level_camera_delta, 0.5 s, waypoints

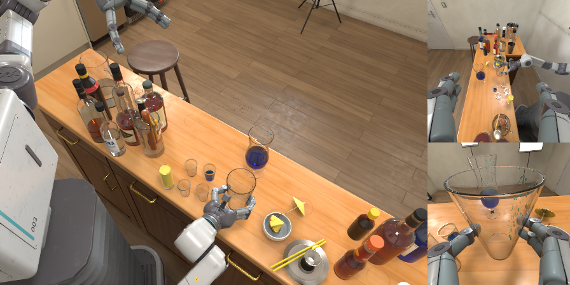R 73 854 447, 53 40 75, 81 2 -58, 63, tips 0 -41 145, 12 40 146, -12 39 146. L -179 461 692, 62 57 -54, -66 1 -75, 126, tips 0 75 145, 12 -74 147, -12 -74 147. Camera 970, 0 80 60, 100 0 0

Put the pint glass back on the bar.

R504546488500500500486t500536489i500470493m500470493 L500500501500500500500
